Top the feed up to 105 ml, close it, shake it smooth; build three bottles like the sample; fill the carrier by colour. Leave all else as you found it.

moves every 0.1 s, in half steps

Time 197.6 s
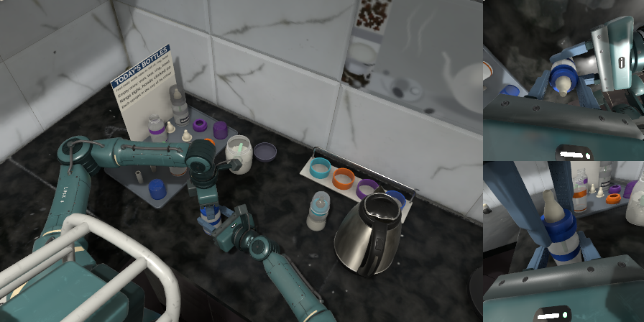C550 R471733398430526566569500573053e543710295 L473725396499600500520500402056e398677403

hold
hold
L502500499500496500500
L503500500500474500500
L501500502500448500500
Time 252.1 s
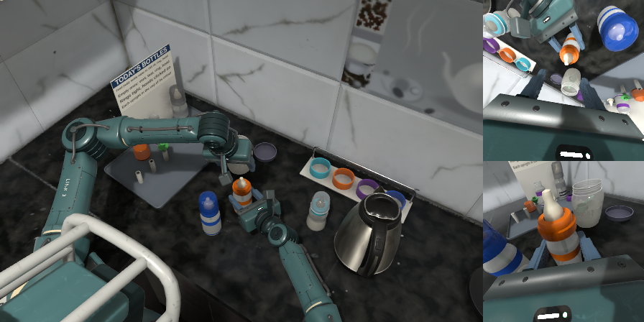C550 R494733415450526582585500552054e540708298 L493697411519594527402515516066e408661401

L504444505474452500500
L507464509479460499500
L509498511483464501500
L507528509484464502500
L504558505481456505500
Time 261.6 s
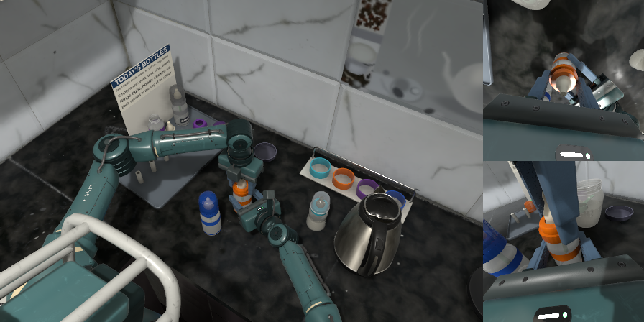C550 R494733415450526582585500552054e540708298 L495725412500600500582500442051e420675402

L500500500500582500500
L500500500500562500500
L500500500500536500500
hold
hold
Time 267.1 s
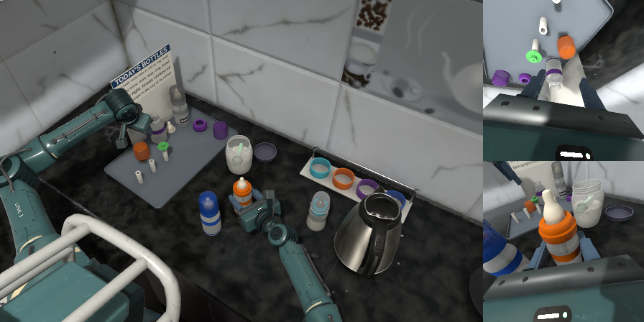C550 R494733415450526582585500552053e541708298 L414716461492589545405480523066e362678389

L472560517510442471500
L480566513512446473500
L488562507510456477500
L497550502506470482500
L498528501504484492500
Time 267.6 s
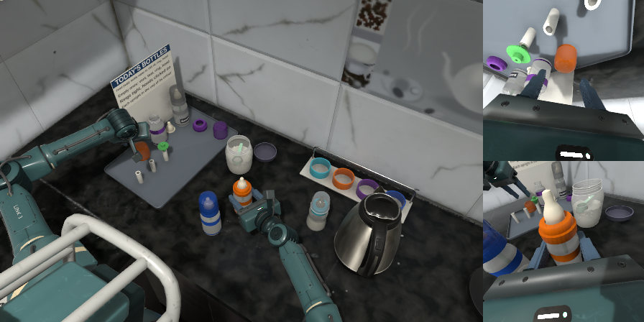C550 R494733415450526582585500552053e541708298 L410731464491587549401500483066e359680387

hold
L502500499500500500500
hold
hold
hold
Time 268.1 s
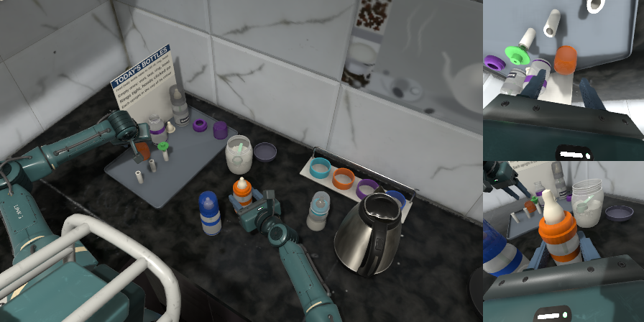C550 R494733415450526582585500552053e541708298 L410731464491586549402500482066e359680387

L498520507
L497540512
L498552514
L498550514
L497544512e509500508
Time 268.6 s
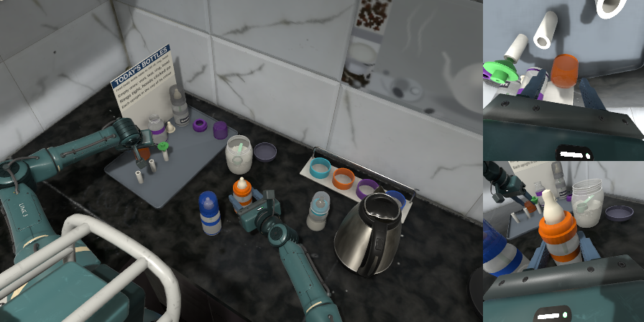C550 R494733415450526582585500552053e541708298 L409742467491587549402500482066e361682388

L499536508e508498507
L501520504
hold
hold
L497500500500500500497
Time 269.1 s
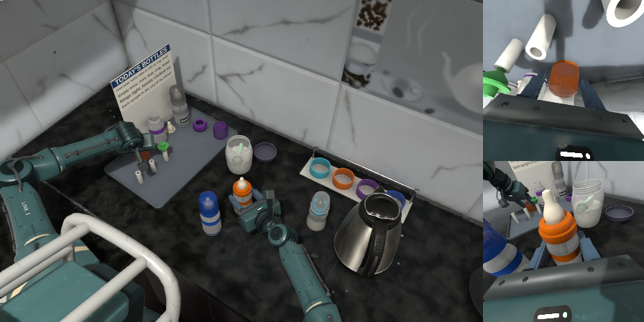C550 R494733415450526582585500552053e540708298 L409746468491586549402500482066e362682389

hold
hold
hold
hold
L500500500500500500497
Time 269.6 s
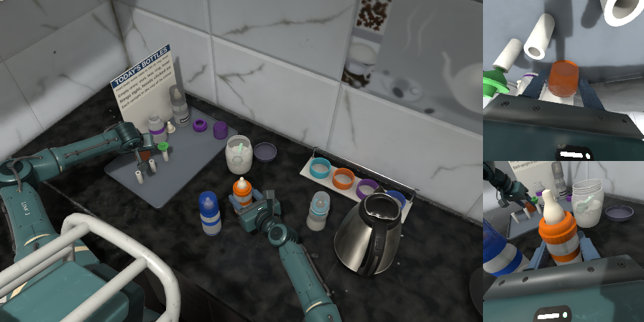C550 R494733415450526582585500552053e540708298 L409746468491586550402500482060e362682389

hold
L500500500500500500497
hold
L500500500500500500497
hold
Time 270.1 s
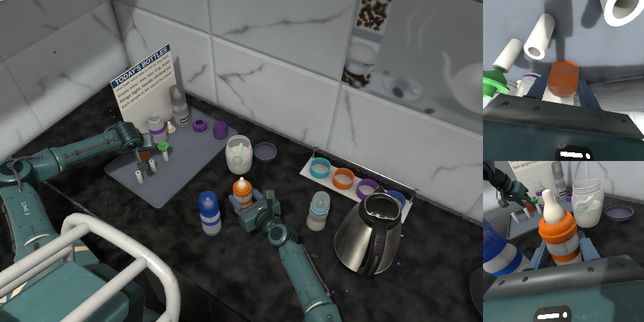C550 R494733415450526582585500552053e540708298 L409746468491586550402500482054e362682389

L500500500500500500497
hold
L500500500500500500497
hold
hold
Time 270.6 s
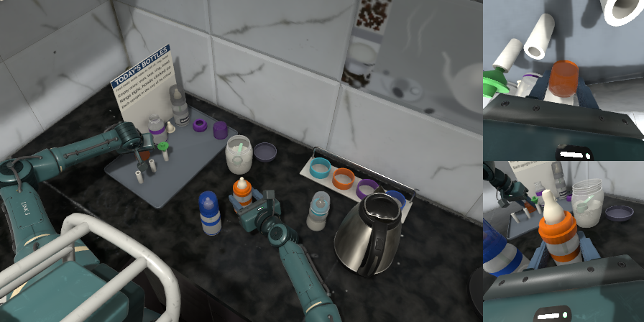C550 R494733415450526582585500552053e540708298 L409746468491586550402500482049e362682389

L500500500500500500497
hold
hold
L502474499500502500500
L502446496500506500500
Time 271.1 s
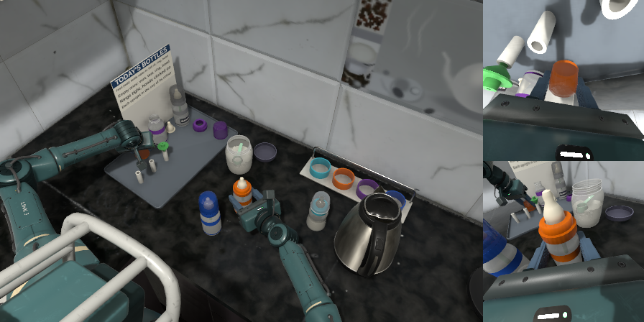C550 R494733415450526582585500552053e540708298 L409742468492586550401500483047e362681389

L506424482500518500500
L512416467500528500500
L528418455500536500500
L549428446500542500500
L575442441500550500500
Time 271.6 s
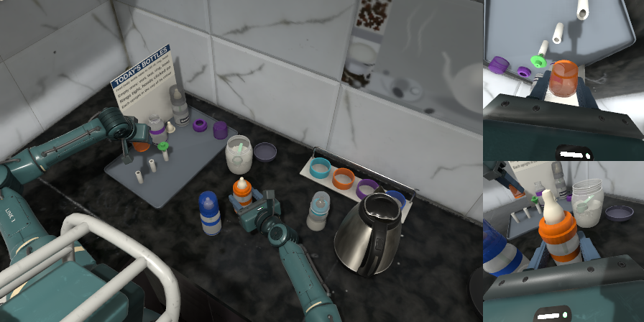C550 R494733415450526582585500552053e540708298 L418722457508586550401500514047e355679383

L598452438500558500500
L612462435500566500500
L614468435500570500500
L616472437500570500500
Re502500499 L616474437500570500500e545486531
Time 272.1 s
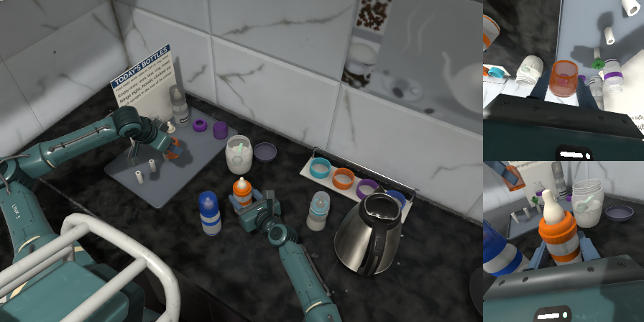C550 R493733415450526582585500552053e540708298 L448712440535587536428500570047e360678388

L617476435500570500500
L616474437502568499500
L614478435500566500500
L612476435500562500500
L606476437500554500500e579482529
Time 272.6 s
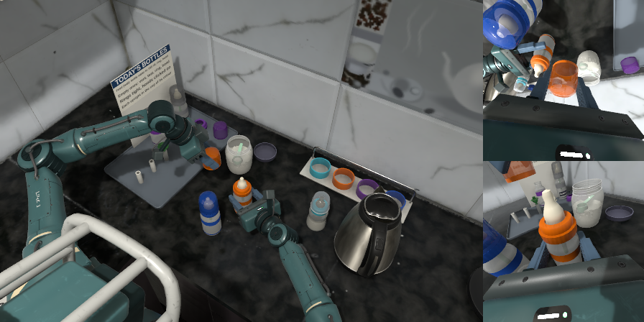C550 R494733415450526582585500552053e540708298 L479706422549587510481500598047e378674398

L598478443499546498500e583480524
L584486452499536498500
L566496461500526500500
L540518476502516499500
L518540491502510499500
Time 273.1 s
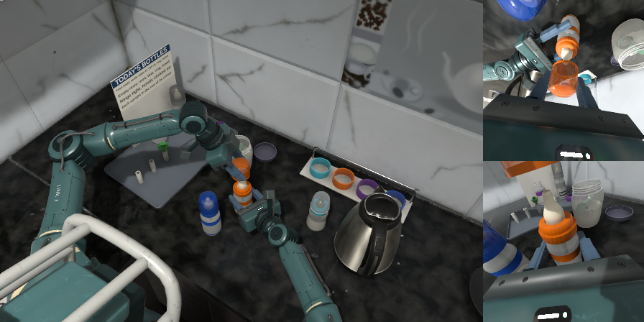C550 R494733415450526582585500552053e540708298 L496706412550587496507500600047e396672402

L504550499
L502546499499500498500
L500528500
hold
hold
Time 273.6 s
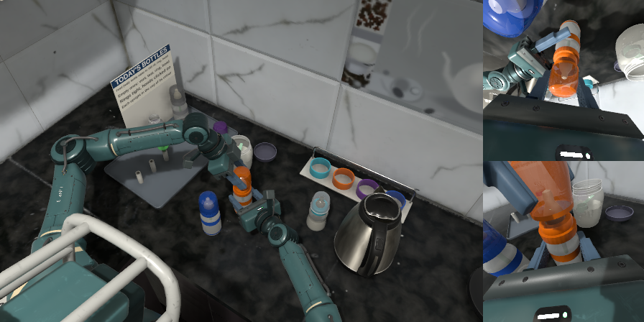C550 R494733415450526582585500552053e540708298 L497714412550586496508500600049e395676402

hold
hold
L495502504494500492508
L491506507485500484500
L491510507481500479500
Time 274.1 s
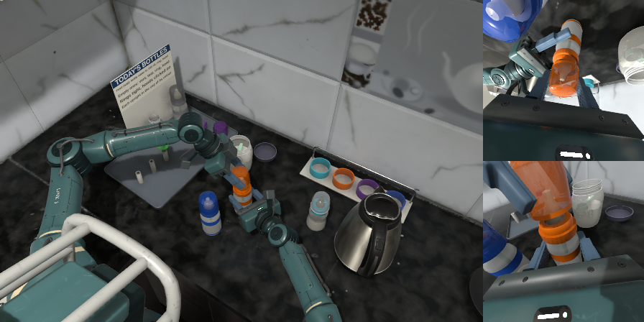C550 R494733415450526582585500552053e540708298 L495715413557582490508507599050e392678402

L494510505482500481500
L500506500490500487500
L503504498
L508500494e504492505
L510500490
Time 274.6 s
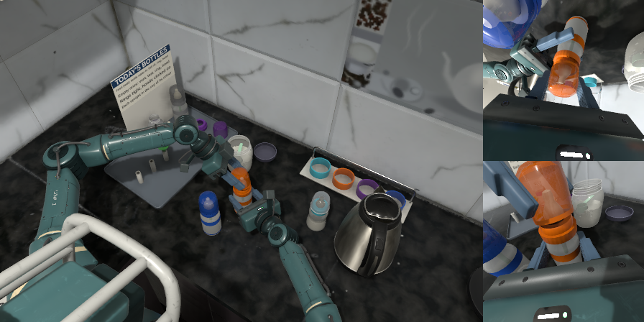C550 R494733415450526582585500552053e540708298 L496716412563576485509512599050e389680401

L508500491502500503500
L505502493505500506500
L505504496509500511500
L503504498511500514500
L503506498512502516500
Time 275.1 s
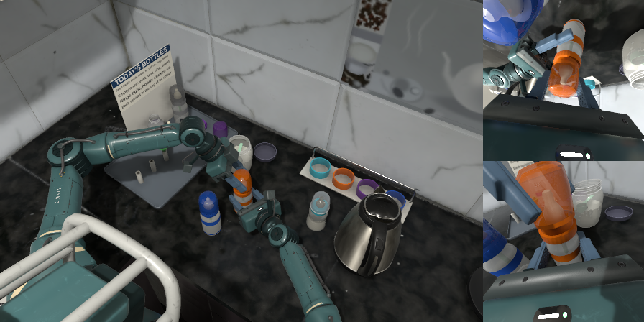C550 R494733415450526583585500552053e541709298 L497717412555583491508505600050e393678402

L502506499513502513500
L498510501507500509500
L497512502504500505500
L497508502502500503500
hold
